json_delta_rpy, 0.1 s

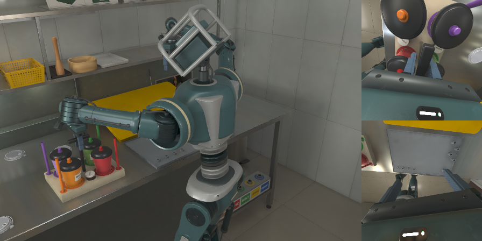R 401 -338 435, 0 0 -100, 0 -100 0, 110. L 551 205 176, 0 0 -100, 95 -31 0, 28. Base. Camera -541 1023 902, 50 -75 -43, -84 -54 -2

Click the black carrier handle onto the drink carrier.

{"left": {"grip": 0.31}}
